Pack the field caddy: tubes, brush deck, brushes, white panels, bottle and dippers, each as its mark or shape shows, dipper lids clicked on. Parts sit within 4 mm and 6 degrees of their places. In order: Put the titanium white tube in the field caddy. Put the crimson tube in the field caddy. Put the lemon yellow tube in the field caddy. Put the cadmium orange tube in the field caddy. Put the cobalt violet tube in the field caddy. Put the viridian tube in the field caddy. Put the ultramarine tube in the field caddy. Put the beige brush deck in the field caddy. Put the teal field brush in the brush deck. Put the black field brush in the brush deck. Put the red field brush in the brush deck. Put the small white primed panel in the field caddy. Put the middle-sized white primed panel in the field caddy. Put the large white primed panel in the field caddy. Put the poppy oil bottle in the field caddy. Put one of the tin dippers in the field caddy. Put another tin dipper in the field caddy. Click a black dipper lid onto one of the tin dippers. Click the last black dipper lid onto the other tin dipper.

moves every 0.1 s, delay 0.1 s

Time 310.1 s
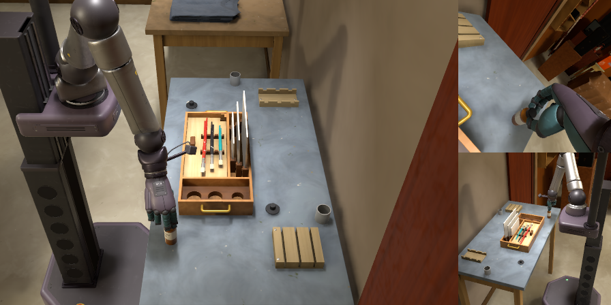C542 R461757459500600500527500404014t515531624i524562625m506558624r490540563l479539558e428620485

Rl500500498
Rt501511497r500500497l500500498
Rt501512497i499493498r500500497l500500498
R500492501l500501498
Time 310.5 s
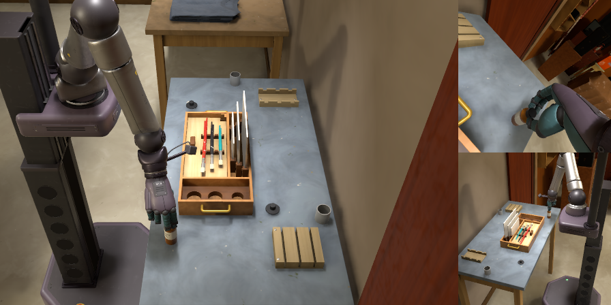C542 R461757459500600500527500404013t515531624i524561625m506557625r490540560l479540555e428620485

R502478503t501513497r500501497l500501498
R510463509500500499500l500501498
R521453518502499498500
R534453527503500496500
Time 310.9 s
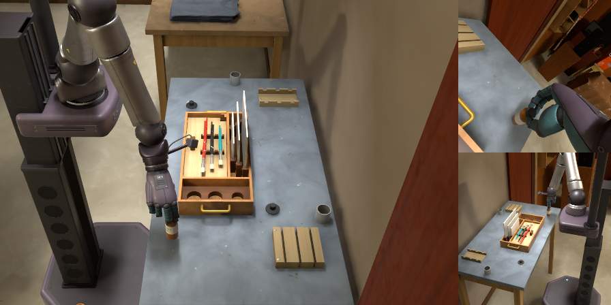C542 R463749460500600500527500404013t515531624i524561625m506557625r490541557l478541552e426615490

R544460535504500495500i499492498r499501499l500501499
R551472541505500495500
R555484544506500495500
R557493546506500494500t501513496r500502499
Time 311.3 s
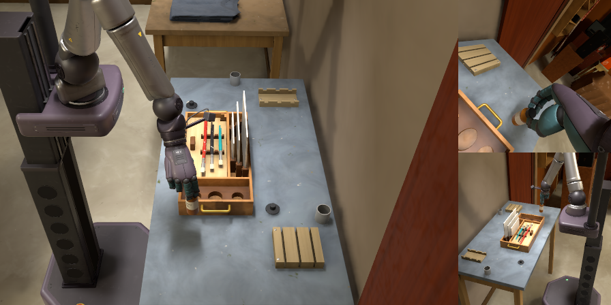C542 R477737472505600505527503404013t515531624i524561625m506557625r490542556l478542551e425606505

R557498546506500494500
R555505544506500494500
R550516540506500495500
R538526531505500496500e536525492
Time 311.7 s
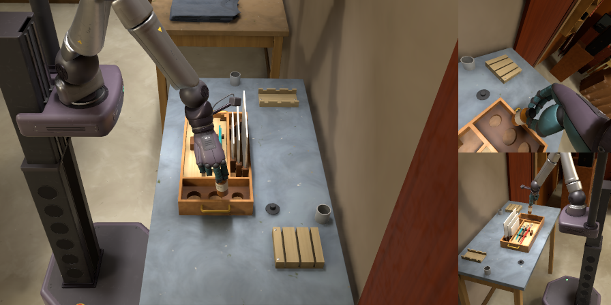C542 R497737487512599511527508404013t515531624i525561625m507557625r490543555l478542551e432609508

R523532519e533526491
R509528508e524521492
R502517502
hold
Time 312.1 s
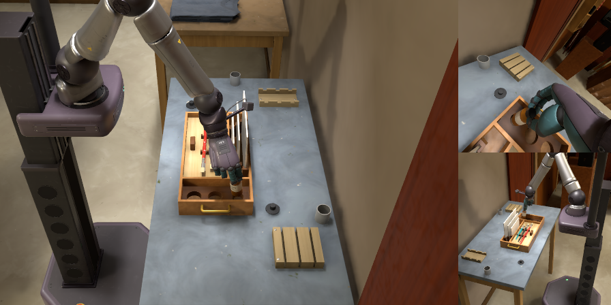C542 R505747493514598515528510404013t515531624i525561625m507557625r490543555l478542551e443616506

hold
hold
R499500500
hold
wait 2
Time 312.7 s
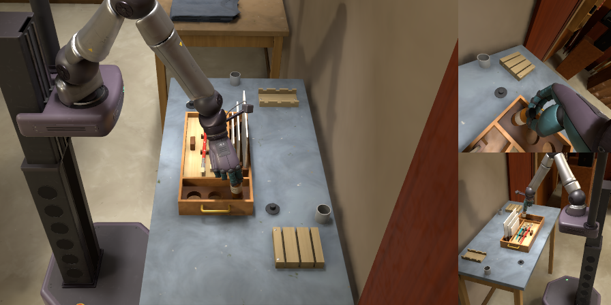C542 R505748493514598515528510404013t515531624i525561625m507557625r490543555l478542551e445618505

hold
R499501500499500498500
R499504501499501496500
R498506501
R498506501
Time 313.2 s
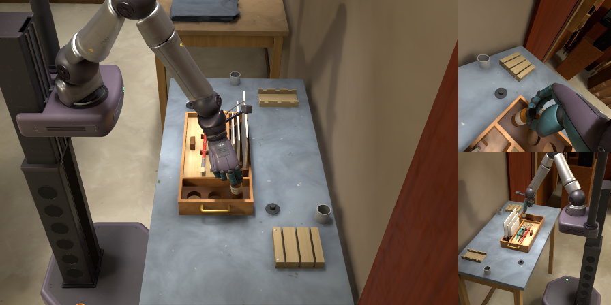C542 R505749494517598514527509404013t515531624i525561625m507557625r490543555l478542551e445618505

R498505499500500499500
R496504497t502513496i498492497
R496503497
R498503499499500501500
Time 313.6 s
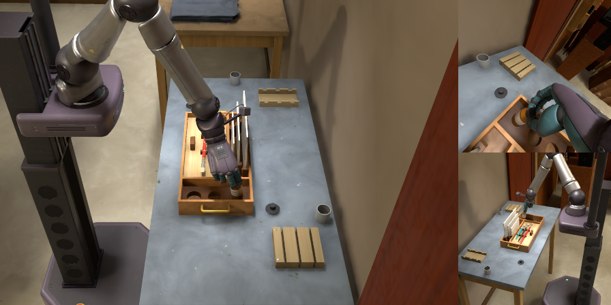C542 R505751493518597514527509404013t515531624i524561625m506557625r490543555l478542551e446620505

R501503501497500502500
R503502504496500504500
R504502505495500505500
R504501506494500505500
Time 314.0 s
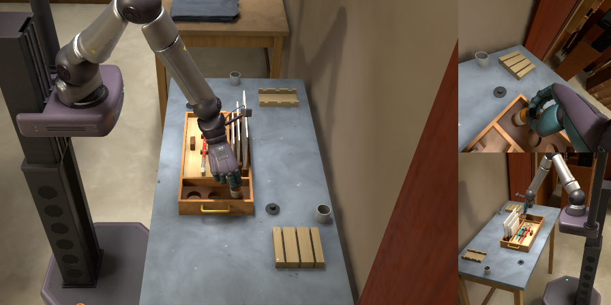C542 R505752493515598511527507404013t515531624i524561625m506557625r490543555l478542551e448621505

R504502506494500505500
R505502506494500505500
R505503506494500506500
R505503506494500506500
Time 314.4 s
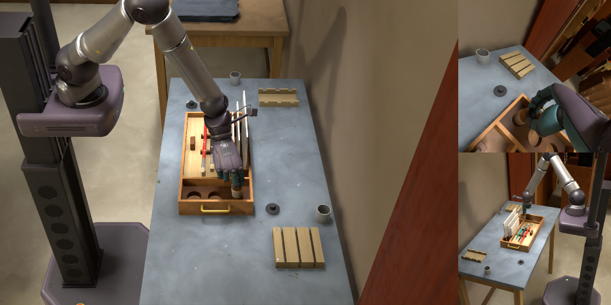C542 R507753495509600504527502404013t515531624i524561625m506557625r490543555l478542551e452623508

R503503505495500505500
R501504503
R500503501
hold
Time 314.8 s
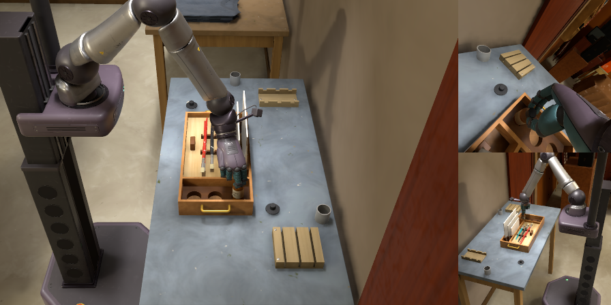C542 R508754496504600499527498404013t515531624i524561625m506557625r490543555l478542551e455625510

hold
R499500500
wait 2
Rt502509497i499494498m500497499
Rt500503500i500498500m500499500
Rt500499500i500501500m500501500
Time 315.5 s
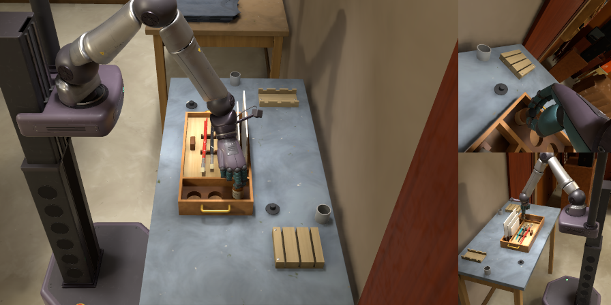C542 R508755496504600499527498404013t516531624i524561625m507557625r490543555l478542551e456626511

Rt500497500i500503500m500503500
Rt500496500i500504500m500504500
Ri500503500
Rt500499500m500503500
